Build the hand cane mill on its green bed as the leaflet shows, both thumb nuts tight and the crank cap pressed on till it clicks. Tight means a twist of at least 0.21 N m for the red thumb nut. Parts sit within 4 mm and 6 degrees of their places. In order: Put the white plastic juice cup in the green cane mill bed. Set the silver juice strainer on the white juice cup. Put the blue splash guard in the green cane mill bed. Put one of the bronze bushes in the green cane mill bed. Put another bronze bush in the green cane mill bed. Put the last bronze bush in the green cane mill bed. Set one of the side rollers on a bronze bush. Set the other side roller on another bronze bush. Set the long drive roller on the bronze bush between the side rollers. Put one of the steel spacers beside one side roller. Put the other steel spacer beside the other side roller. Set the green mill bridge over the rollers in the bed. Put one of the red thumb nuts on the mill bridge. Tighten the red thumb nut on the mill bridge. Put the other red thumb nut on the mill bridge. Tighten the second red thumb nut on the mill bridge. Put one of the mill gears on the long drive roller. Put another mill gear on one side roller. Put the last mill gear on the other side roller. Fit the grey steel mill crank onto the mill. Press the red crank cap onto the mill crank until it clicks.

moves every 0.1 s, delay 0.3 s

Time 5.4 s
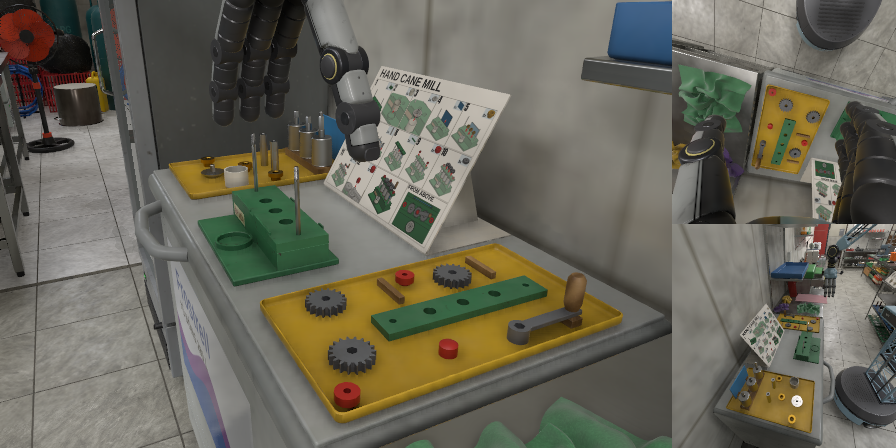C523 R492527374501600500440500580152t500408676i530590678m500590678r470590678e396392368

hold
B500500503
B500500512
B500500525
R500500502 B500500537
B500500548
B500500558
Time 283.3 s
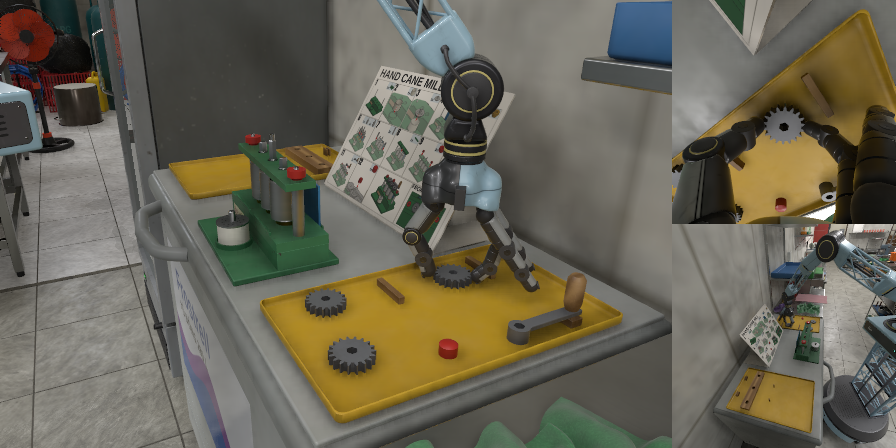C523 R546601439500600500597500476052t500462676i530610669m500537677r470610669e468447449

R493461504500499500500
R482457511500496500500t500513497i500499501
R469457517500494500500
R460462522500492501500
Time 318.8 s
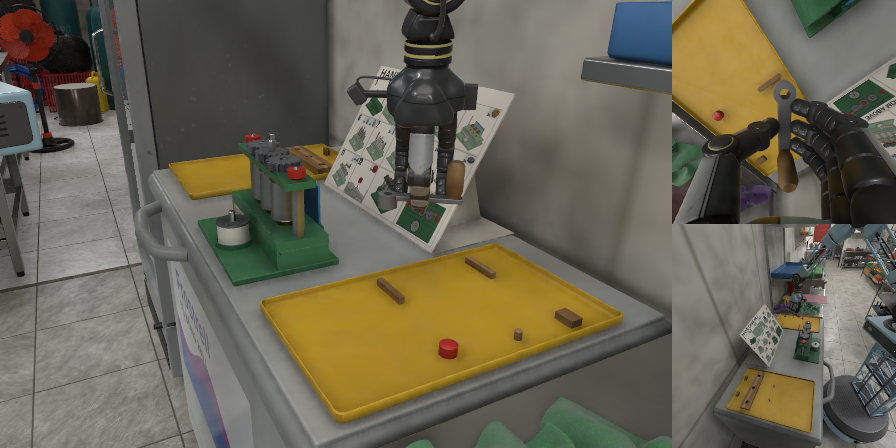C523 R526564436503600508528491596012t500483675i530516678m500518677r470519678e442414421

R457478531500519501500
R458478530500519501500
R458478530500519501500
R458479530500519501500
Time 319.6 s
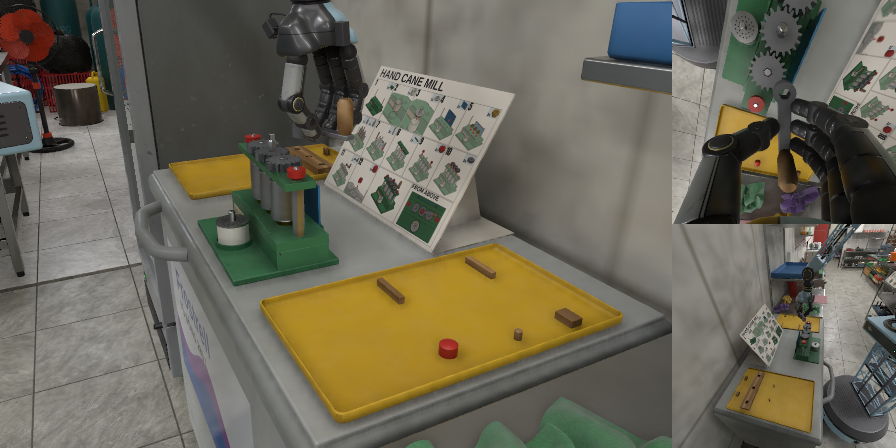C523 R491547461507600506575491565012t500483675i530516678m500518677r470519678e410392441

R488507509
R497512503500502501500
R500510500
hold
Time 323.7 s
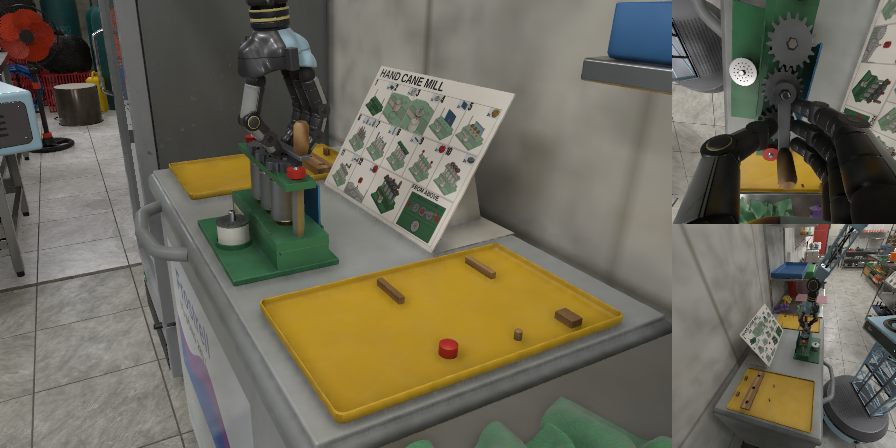C523 R480558469508600505584490553017t500480675i530518678m500520678r470521678e412393448

R500492500t500495500m500503500r500502500
R500489500
R500489500
R500493500
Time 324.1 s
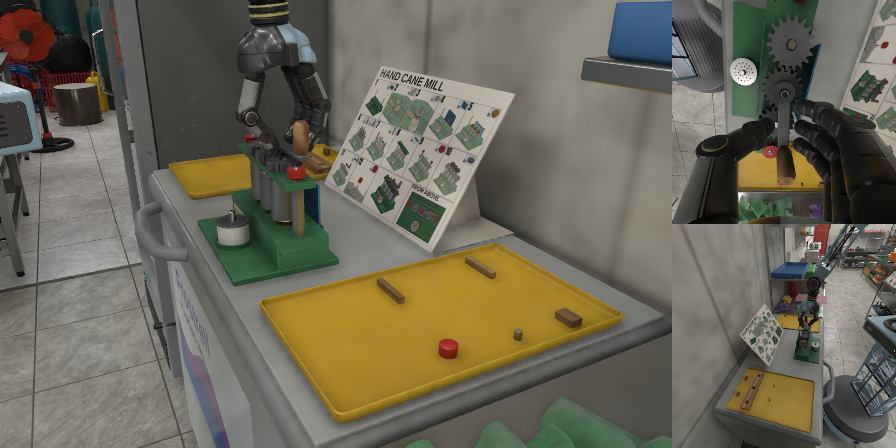C523 R480555469508600505584490553028t500474675i530525678m500525678r470525678e410392447

hold
hold
Rt500499501i500501500r500501500
Rt500490504i500514503m500509503r500513503
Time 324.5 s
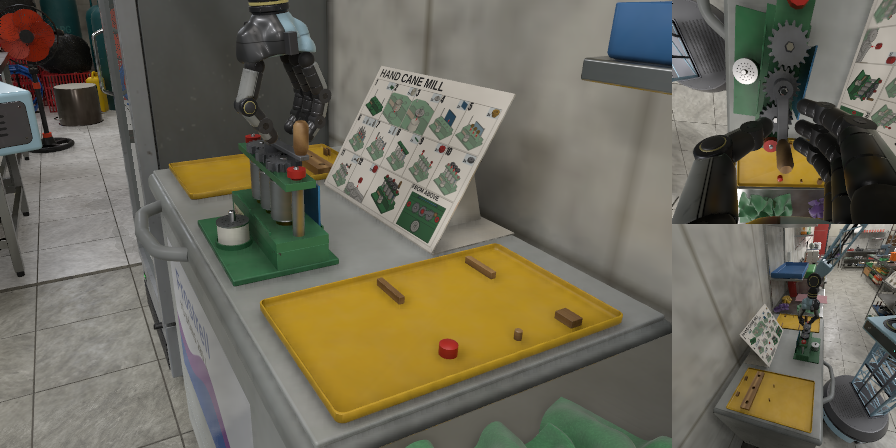C523 R480552469508600505584490553029t500473675i530525678m500525678r470525678e408391447

Rt500469507i500539506m500530506r500540506
Rt500449503i500570495m500549503r500571495
Rt500446497i500572482m500549498r500573482
Rt500462494i500548481m500536494r500548481
Ri500523487
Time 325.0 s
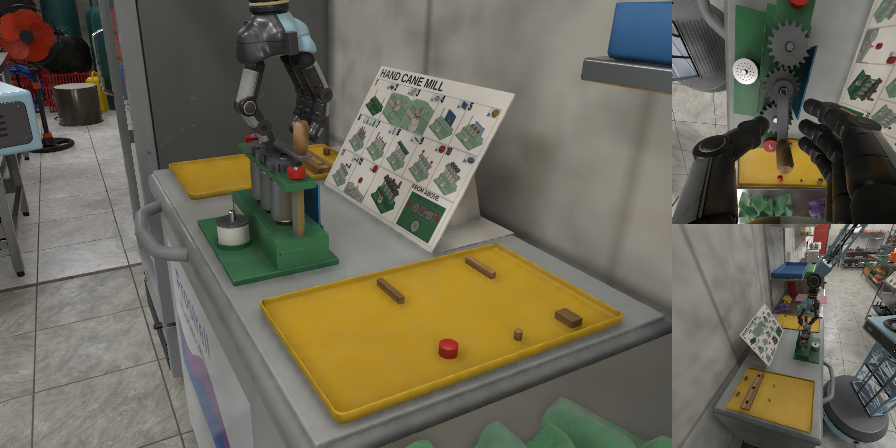C523 R480552469508600505584490553067t500455681i530553684m500545683r470553684e408391447

Rt500491496i500514490r500515489
Rt500495498i500510492r500512491
R500497500t500499499i500509493m500499500
R500487499t500504500m500495500
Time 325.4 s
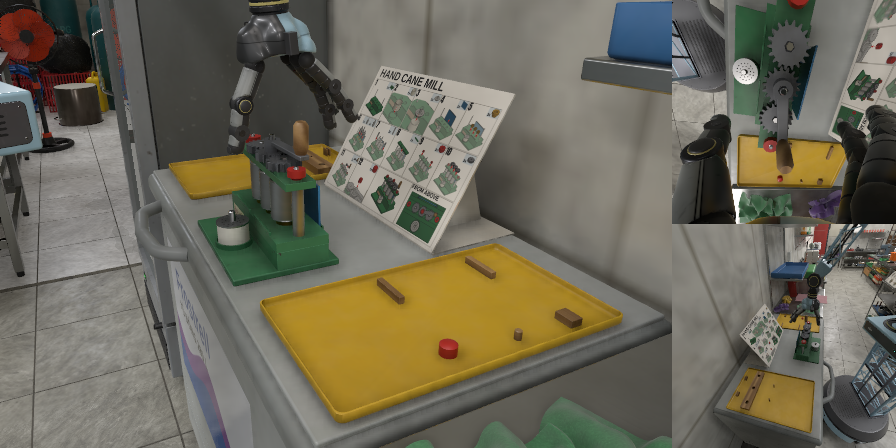C523 R480552469508600505584490553152t500411677i530614665m500589679r470614665e408391447

R501475498t500508500m500492500
R505467492t500510499m500490499
R512467485499501501500t500510499m500490499
R521480473499502502500t500509500m500490500
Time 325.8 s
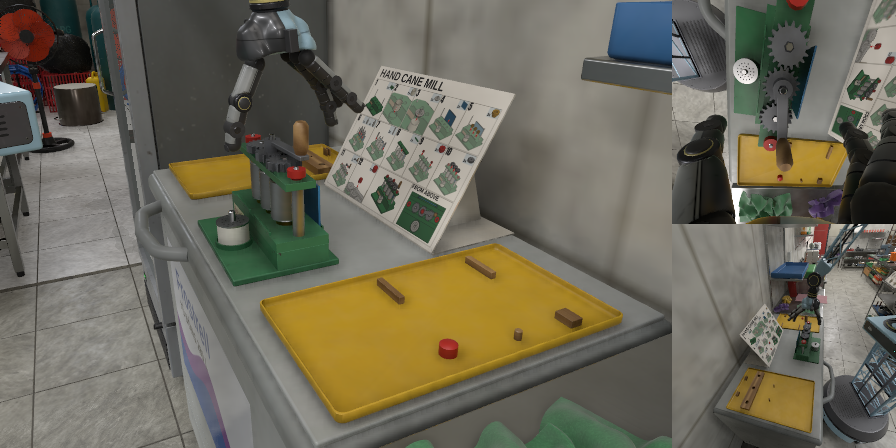C523 R480549469508600505584490553151t500411677i530624657m500586679r470625657e404389446

R528497464499502502500t500507500m500490500
R533512457499502501500t500506500m500490500
R535521453499503501500t500507499m500489500
R535525452499503501500t500507499m500489500
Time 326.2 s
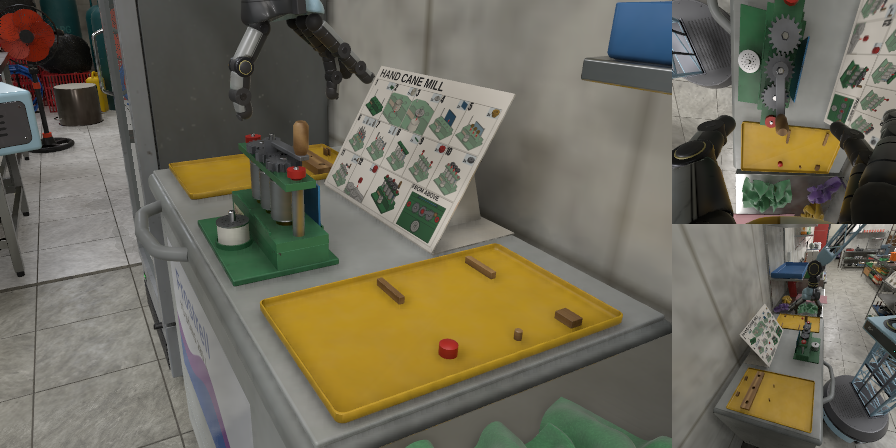C523 R486538460507600504585492552126t500423676i530625657m500573678r470625657e402388442

R535525452499503501500t500508500m500489500
R535524452499503501500t500508500m500489500e540522480
R536524452499502501500t500509500m500489500
R536525452499502500500t500509500m500489500
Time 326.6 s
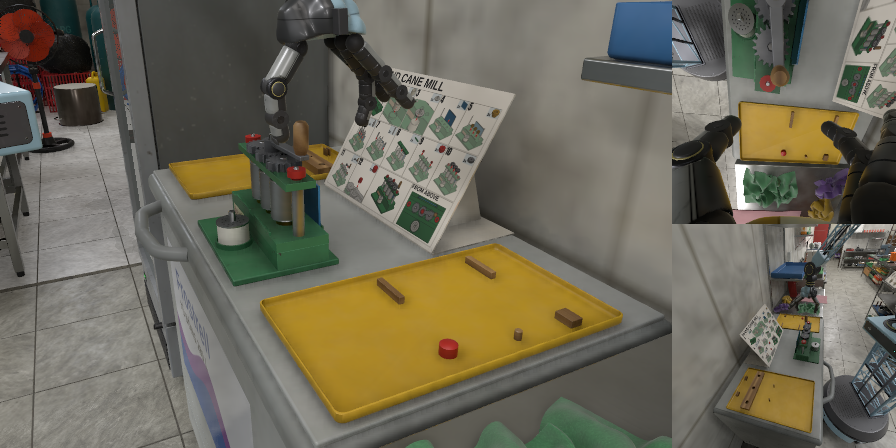C523 R501547441505600503587494549105t500431676i530625657m500559678r470625657e419396437

R535525453499503500500t500509500m500489500
R535524453499503501500t500509500m500489500
R535525453499502501500t500509500m500488500
R535528453499502500500t500509500m500488500
